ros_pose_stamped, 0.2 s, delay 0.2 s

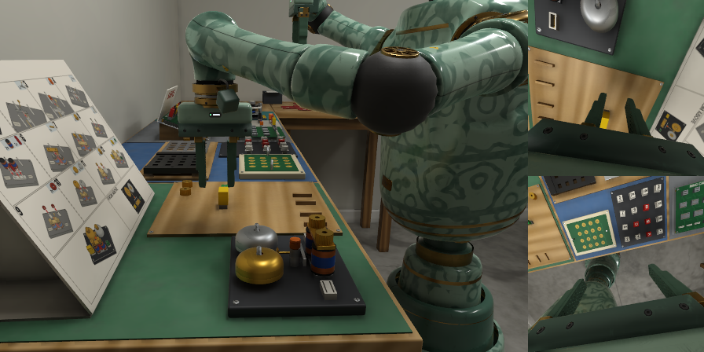R 332 -245 302, 0 0 -100, 0 -100 0, 110. L 525 236 77, 0 1 -100, 100 3 0, 34. Base. Camera 488 893 266, -6 -96 -27, -100 6 1
right_pose: {position: {x: 0.3318, y: -0.2448, z: 0.3021}, orientation: {x: 1.000, y: 0.000, z: 0.000, w: 0.000}}
right_gripper: {position: 0.1100}
left_pose: {position: {x: 0.5247, y: 0.2364, z: 0.0775}, orientation: {x: -0.697, y: -0.717, z: -0.002, w: 0.002}}
left_gripper: {position: 0.0343}
base: {forward: 0.0000, left: 0.0000, turn_left: 0.000}

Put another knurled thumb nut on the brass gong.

right_pose: {position: {x: 0.3317, y: -0.2449, z: 0.3021}, orientation: {x: 1.000, y: 0.000, z: 0.000, w: 0.000}}
left_pose: {position: {x: 0.5646, y: 0.1501, z: 0.0774}, orientation: {x: -0.554, y: -0.833, z: 0.001, w: -0.001}}
base: {forward: 0.0002, left: 0.0000, turn_left: 0.000}
